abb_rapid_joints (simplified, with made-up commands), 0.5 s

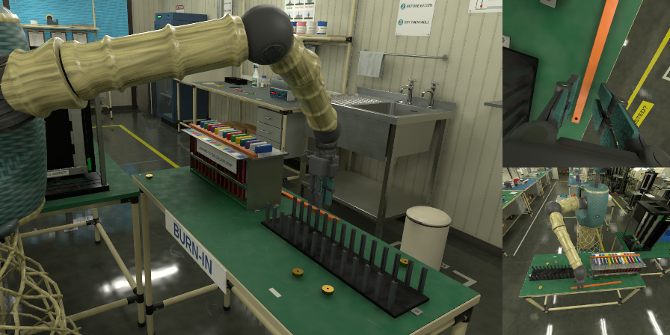R joints 110 33 32 73 -54 -54 -63, 892 -384 48, 0 0 -100, 99 -14 0, 34. Torso joints 671. Base. Camera -85 -1080 538, 65 69 -32, 73 -68 4
MoveAbsJ [110.0,32.8,31.9,72.8,-53.8,-54.3,-63.0], v10, fine, tool0;
g_MoveTo 33.8;
Set_torso [670.6];
Set_base [0.0,0.0,0.0];

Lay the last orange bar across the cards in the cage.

MoveAbsJ [109.5,27.1,32.3,73.3,-52.2,-53.0,-58.5], v200, fine, tool0;
